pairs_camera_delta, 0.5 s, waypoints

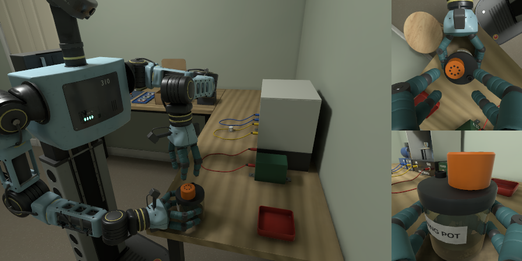R -20 232 744, 88 -11 46, 46 35 -81, 80, tips 19 -47 131, 19 49 131, -19 49 131, -19 -47 131. L -29 104 677, 7 93 37, -43 -31 85, 46, tips 19 31 131, 19 -31 132, -19 -31 132, -19 31 132. Base. Camera 1364, -4 -91 -42

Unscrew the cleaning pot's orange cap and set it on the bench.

R: position x=+0 y=+0 z=+0 grip=-19 thumb thumb_x=+0 thumb_y=+45 thumb_z=-12 index index_x=+0 index_y=-66 index_z=-25 middle middle_x=+0 middle_y=-66 middle_z=-25 ring ring_x=+0 ring_y=+65 ring_z=-25 | L: position x=+4 y=+30 z=+7 rotation rx=+4.5 ry=+21.6 rz=+11.0 grip=+1 thumb thumb_x=+0 thumb_y=+0 thumb_z=+0 index index_x=+0 index_y=+0 index_z=+0 middle middle_x=+0 middle_y=+0 middle_z=+0 ring ring_x=+0 ring_y=+0 ring_z=+0
